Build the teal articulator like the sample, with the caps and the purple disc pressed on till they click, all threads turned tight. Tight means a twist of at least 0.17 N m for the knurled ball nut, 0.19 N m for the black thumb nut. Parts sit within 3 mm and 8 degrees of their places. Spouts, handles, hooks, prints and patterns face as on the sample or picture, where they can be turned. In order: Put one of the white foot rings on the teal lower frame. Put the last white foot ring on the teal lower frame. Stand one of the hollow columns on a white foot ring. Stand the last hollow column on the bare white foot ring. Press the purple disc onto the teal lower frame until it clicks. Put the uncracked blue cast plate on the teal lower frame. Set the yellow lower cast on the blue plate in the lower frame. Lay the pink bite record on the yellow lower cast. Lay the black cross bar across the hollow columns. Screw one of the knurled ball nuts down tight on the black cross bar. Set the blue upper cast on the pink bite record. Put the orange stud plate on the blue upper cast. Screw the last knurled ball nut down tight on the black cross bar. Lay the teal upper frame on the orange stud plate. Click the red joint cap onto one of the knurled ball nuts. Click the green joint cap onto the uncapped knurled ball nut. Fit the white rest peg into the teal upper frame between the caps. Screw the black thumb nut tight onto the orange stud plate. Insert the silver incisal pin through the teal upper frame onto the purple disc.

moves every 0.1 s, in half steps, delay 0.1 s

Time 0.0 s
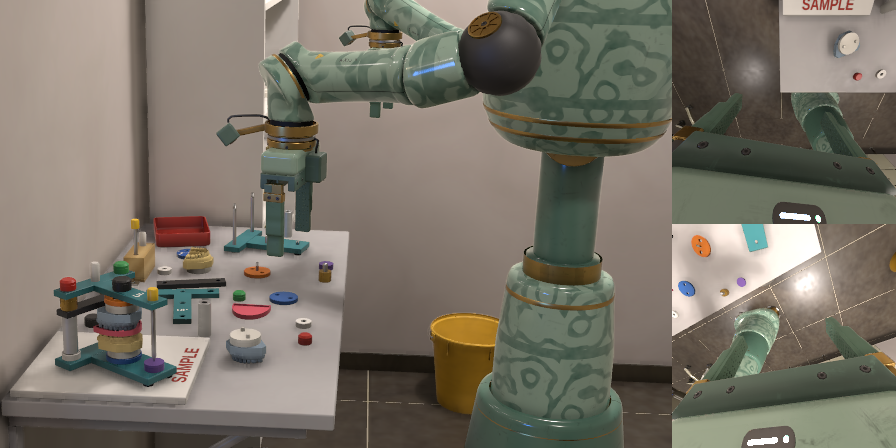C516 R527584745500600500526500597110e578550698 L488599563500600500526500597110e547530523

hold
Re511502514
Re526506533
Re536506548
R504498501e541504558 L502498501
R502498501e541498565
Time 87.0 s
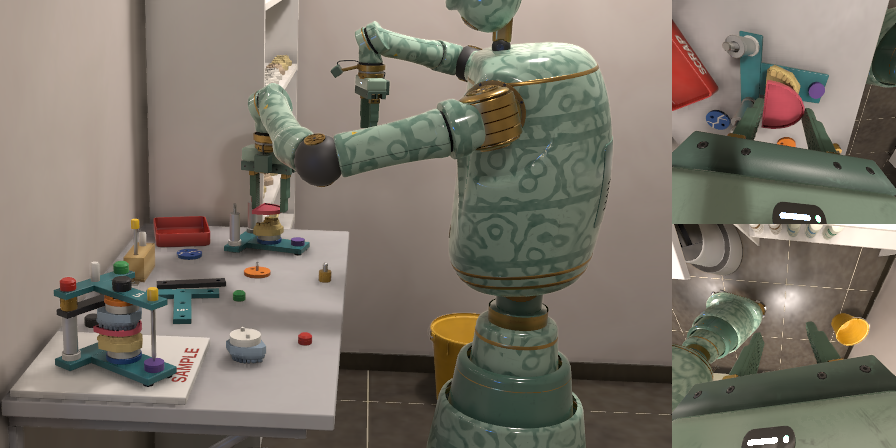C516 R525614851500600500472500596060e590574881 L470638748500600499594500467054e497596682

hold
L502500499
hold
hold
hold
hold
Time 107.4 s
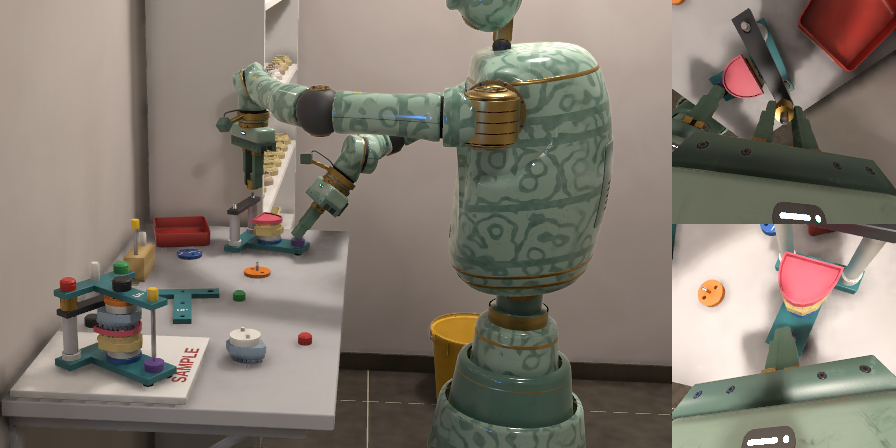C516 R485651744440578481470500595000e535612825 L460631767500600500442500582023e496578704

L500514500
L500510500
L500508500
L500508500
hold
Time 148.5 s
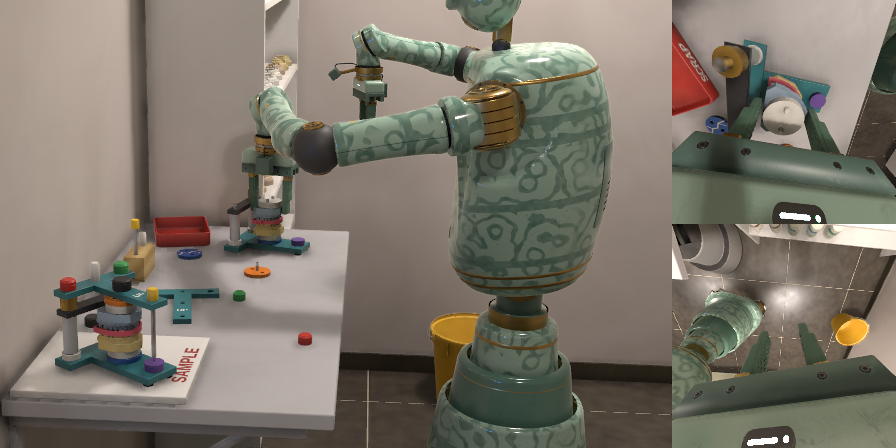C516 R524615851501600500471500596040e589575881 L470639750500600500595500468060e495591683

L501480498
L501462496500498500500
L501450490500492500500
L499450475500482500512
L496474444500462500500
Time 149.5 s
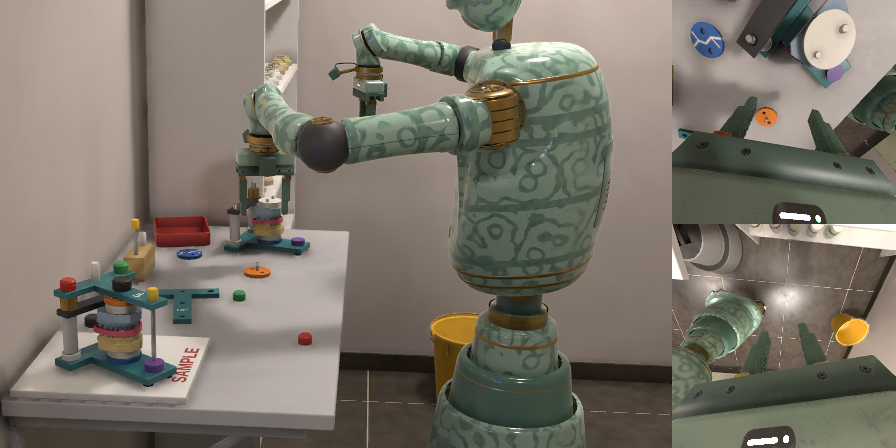C516 R524615851501600500471501596040e589574881 L468636726499600500596501527072e498585662

L495540419501444498500
L495534432500452500500
L498524451500466500500
L498514470500480500500
L500506487498490499500
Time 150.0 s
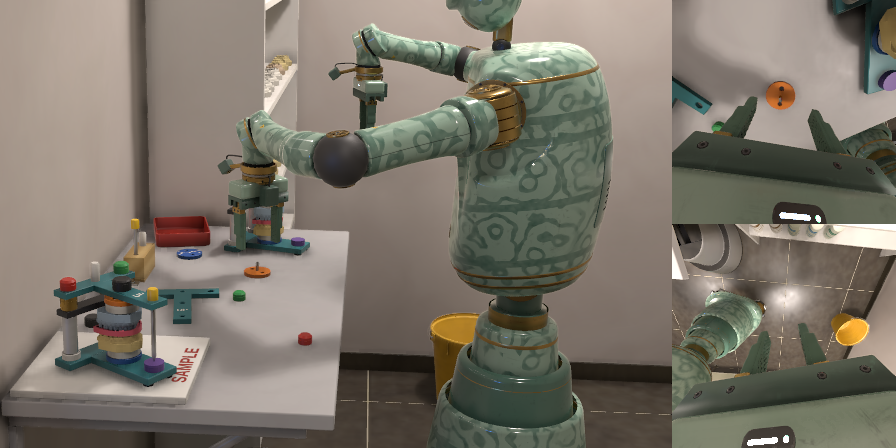C516 R524615851501600500471501596040e589575881 L467645708500600500575500566072e506588647

hold
hold
hold
hold
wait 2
L500520500
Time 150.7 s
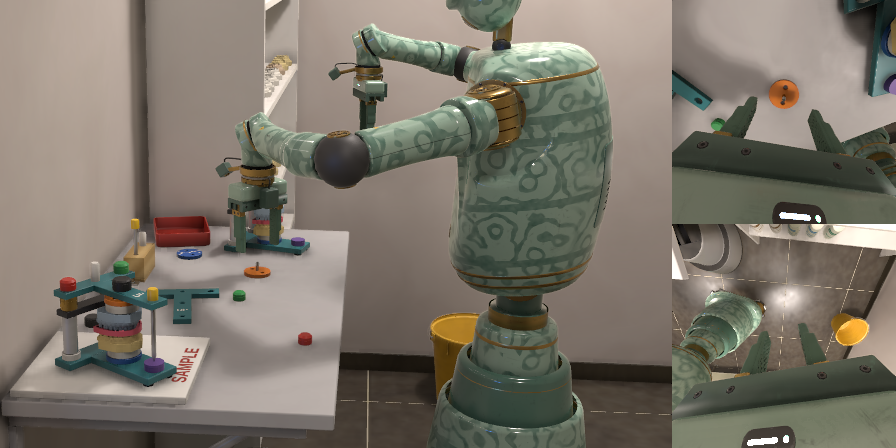C516 R524615851501600500471500596040e589575881 L467646707500600499573500568072e506588646

L502538499
L501544498
L500540500501500502500
L502534501
L502528501
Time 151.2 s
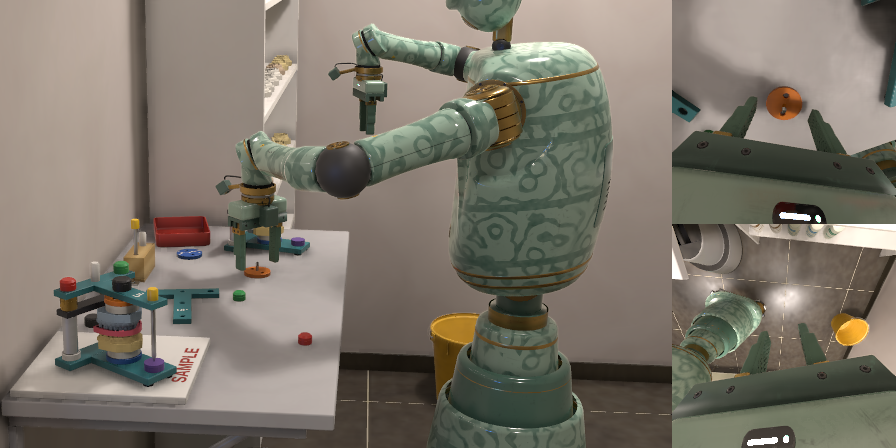C516 R524615851501600500471500596040e589575881 L467656707500600500573500568072e507592647

L502516501
hold
hold
L501498498500500500460
L501498498500500500460
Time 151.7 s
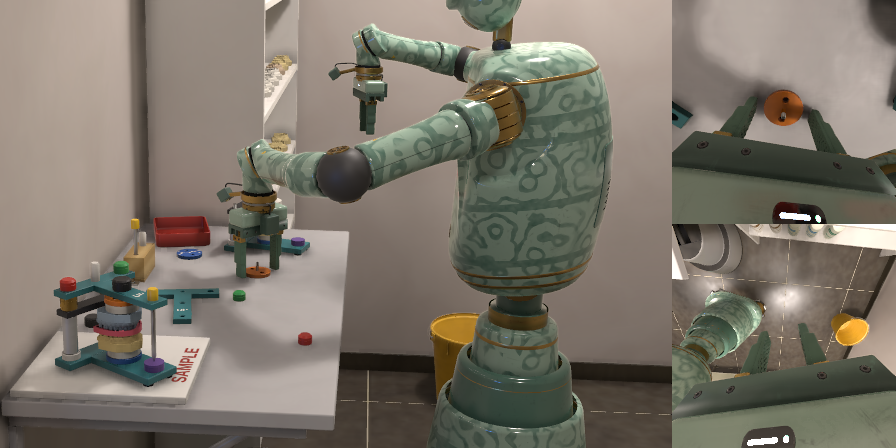C516 R524615851501600500471500596040e589575881 L467659707499600500573500568071e507594647

L500500500500500500460
L500500500500500500490
L502500501500500500490
L502500501500500500490
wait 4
L501488502500502500500
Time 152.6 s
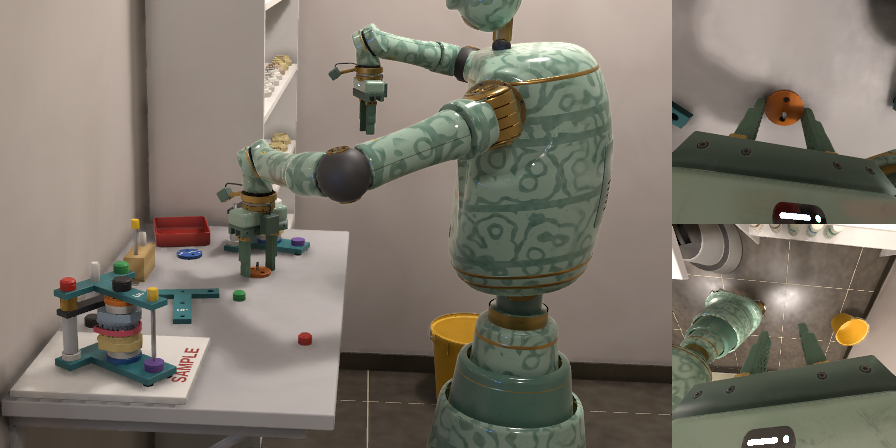C516 R524615851501600500471500596040e589575881 L467659707499600500573501568051e507594647

L502474507500506500500
L504456522500518500500
L509444540501530498500
L511434553500538500500
L513428560500544500500
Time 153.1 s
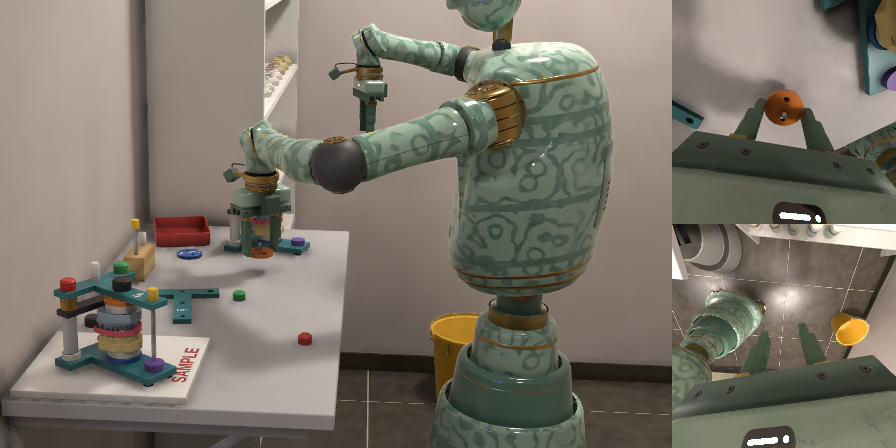C516 R524615851501600500471500596040e589575881 L468649713500600500583500555051e505591649

L513424562500546500500
L513426562500544500500
L511436555500540500500
L510446545500534500500
L508462530500522500500
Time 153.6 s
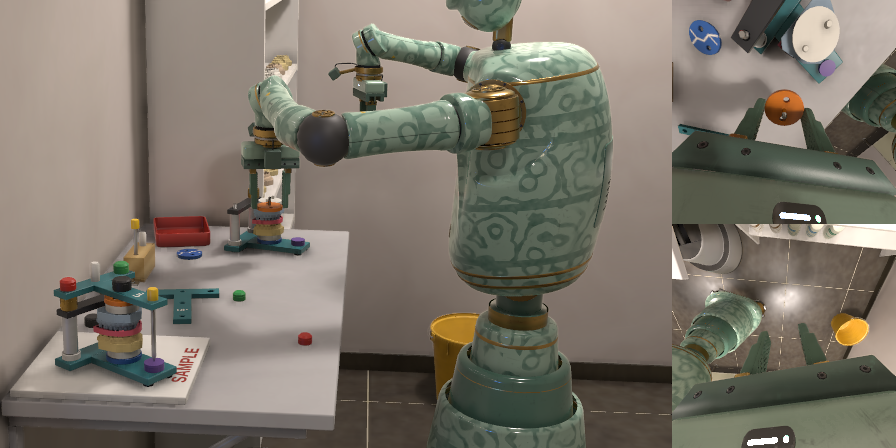C516 R524615851501600500471500596040e589575881 L471630729500600500598500517051e498582661

L505476518500514500500
L502488509
hold
hold
hold
B500502496
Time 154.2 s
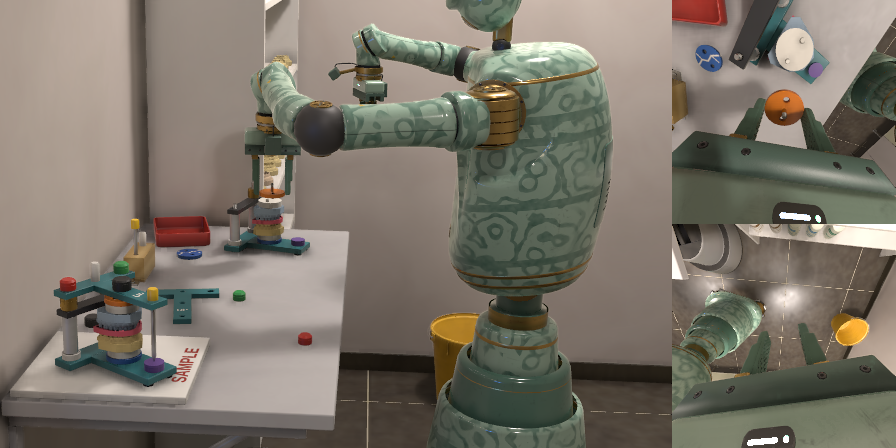C516 R524615851501600500471500596040e589575881 L472625733500600500600500508051e497579665

B498510485
B497520470
B496530455
B496538443
B495543434
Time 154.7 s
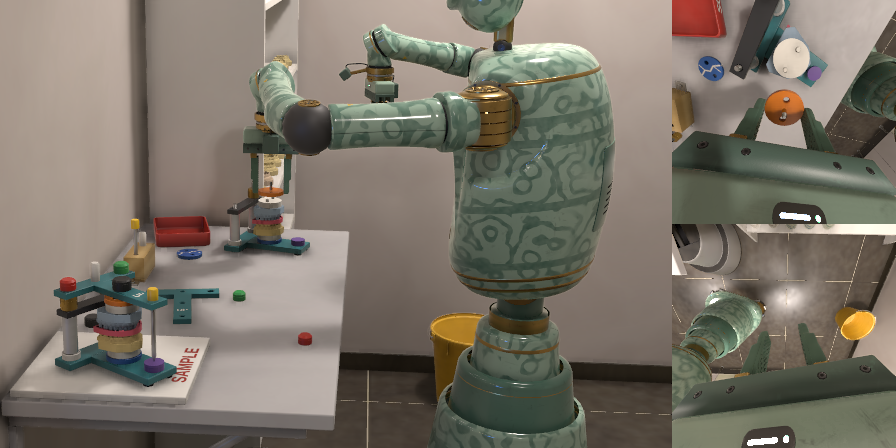C516 R533615850501600500480501598040e599575874 L471625736500600500600500500051e490579667

B495546431
B495545431
B496542435
B496537444
B496529456
